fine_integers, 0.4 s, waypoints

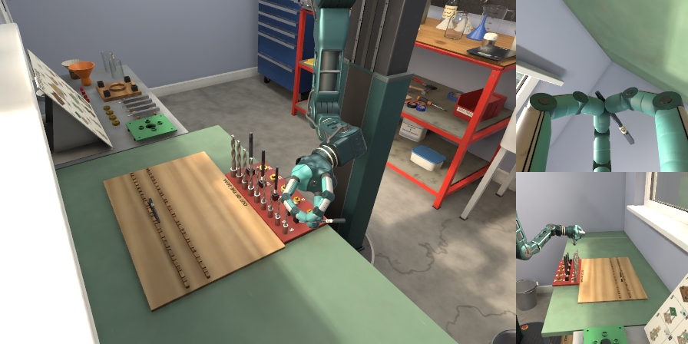R 404 415 178, 61 73 -31, -79 60 -13, 1, tips 0 -6 137, 11 7 137, -6 4 137. Base. Camera 715 791 657, -37 -71 -60, -89 45 1
40413,41490,17820,-9297,16804,4997,118,0,-622,13670,1132,654,13670,-639,369,13676,0,0,0

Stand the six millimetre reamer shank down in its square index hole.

37652,36421,16627,-14870,14387,-3506,276,0,623,12529,-865,-545,11975,1152,-626,11880,13,0,4
